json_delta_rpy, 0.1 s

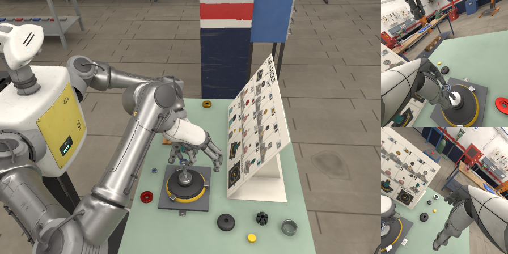R 587 -152 315, 0 0 -100, 100 0 0, 104, tips 9 -10 133, 25 112 135, 7 113 135, -11 113 131. L 528 -14 148, -10 -14 -99, -77 64 -1, 9, tips 17 -33 122, 19 -68 124, 7 -48 69, -11 -46 61. Base. Camera 676 -686 910, -13 74 -66, 99 13 -4

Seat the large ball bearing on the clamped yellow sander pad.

{"left": {"rotation": {"roll": -0.5, "pitch": 0.1, "yaw": 0.0}, "grip": 0.00}}
